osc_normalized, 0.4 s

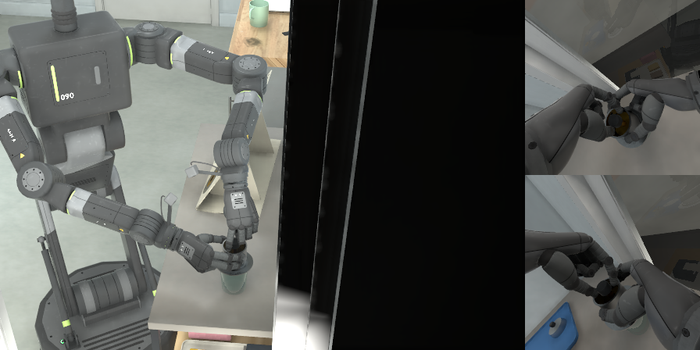R 621 203 131, 6 94 -34, 100 -7 0, 52, tips 15 13 124, 24 80 126, 7 82 126, -10 43 56, -22 42 51. L 622 203 159, -2 1 -100, -97 24 2, 4, tips -1 -33 124, 31 -60 125, 7 -45 70, -10 -42 62, -22 -40 56. Base. Camera 1769 -350 1311, -70 38 -60, 46 89 3

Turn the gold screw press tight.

[0.000, 0.000, 0.000, 0.000, 0.000, 0.000, 0.21, 0.000, 0.000, 0.000, 0.000, 0.000, 0.000, 0.000, 0.000, 0.000, 0.000, 0.000, 0.000, 0.000, 0.000, 0.000, 0.000, 0.000, 0.000, 0.000, 0.000, 0.000, 0.65, 0.109, 0.034, 0.003, -0.100, -0.036, 0.000, 0.000, 0.000, 0.000, 0.000, 0.000, 0.000, 0.000, 0.000, 0.000, 0.000, 0.000, 0.000]
